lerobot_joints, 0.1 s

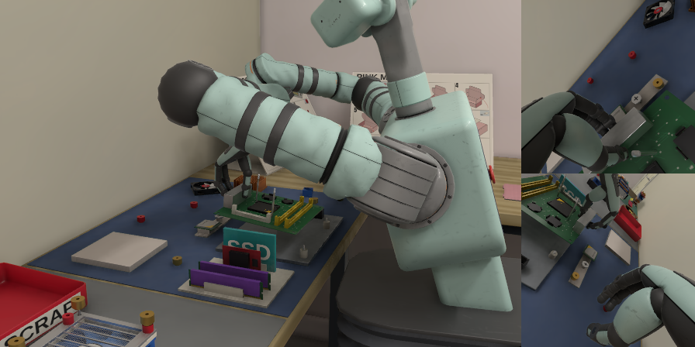R joints 66 90 -31 106 144 -85 -11, 508 -281 130, 0 0 -100, 34 94 0, 25, tips 12 20 104, 20 58 106, 5 58 106. L joints 126 34 -85 112 109 -98 131, 451 -64 93, -15 2 -99, -98 10 15, 15, tips 13 -24 105, 20 -51 105, 6 -52 105. Torso joints 115. Base. Camera 82 979 449, 28 -92 -27, -96 -29 0
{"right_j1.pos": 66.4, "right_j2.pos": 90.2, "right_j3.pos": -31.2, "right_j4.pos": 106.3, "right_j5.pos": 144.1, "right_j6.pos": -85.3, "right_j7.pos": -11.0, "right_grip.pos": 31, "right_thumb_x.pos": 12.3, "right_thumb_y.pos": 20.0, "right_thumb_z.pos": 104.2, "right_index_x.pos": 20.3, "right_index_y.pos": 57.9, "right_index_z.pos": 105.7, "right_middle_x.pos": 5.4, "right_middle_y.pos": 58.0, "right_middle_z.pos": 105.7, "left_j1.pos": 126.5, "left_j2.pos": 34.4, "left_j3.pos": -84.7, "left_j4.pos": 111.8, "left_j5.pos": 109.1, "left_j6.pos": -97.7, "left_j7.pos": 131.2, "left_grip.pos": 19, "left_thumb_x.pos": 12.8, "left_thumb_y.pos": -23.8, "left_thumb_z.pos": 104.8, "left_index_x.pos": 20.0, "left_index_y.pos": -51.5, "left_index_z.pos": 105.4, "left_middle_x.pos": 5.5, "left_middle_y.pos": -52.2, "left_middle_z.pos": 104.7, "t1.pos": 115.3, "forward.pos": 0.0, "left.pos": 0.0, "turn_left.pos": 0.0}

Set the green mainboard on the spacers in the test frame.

{"right_j1.pos": 66.5, "right_j2.pos": 90.1, "right_j3.pos": -31.3, "right_j4.pos": 106.3, "right_j5.pos": 144.0, "right_j6.pos": -85.3, "right_j7.pos": -10.9, "right_grip.pos": 32, "right_thumb_x.pos": 12.3, "right_thumb_y.pos": 20.0, "right_thumb_z.pos": 104.1, "right_index_x.pos": 20.3, "right_index_y.pos": 58.4, "right_index_z.pos": 105.7, "right_middle_x.pos": 5.4, "right_middle_y.pos": 57.2, "right_middle_z.pos": 105.7, "left_j1.pos": 125.4, "left_j2.pos": 32.1, "left_j3.pos": -86.3, "left_j4.pos": 113.3, "left_j5.pos": 106.7, "left_j6.pos": -96.7, "left_j7.pos": 134.6, "left_grip.pos": 0, "left_thumb_x.pos": 16.0, "left_thumb_y.pos": -45.8, "left_thumb_z.pos": 96.8, "left_index_x.pos": 18.7, "left_index_y.pos": -39.9, "left_index_z.pos": 101.5, "left_middle_x.pos": 5.1, "left_middle_y.pos": -45.4, "left_middle_z.pos": 102.3, "t1.pos": 115.4, "forward.pos": -0.1, "left.pos": 0.1, "turn_left.pos": 0.0}
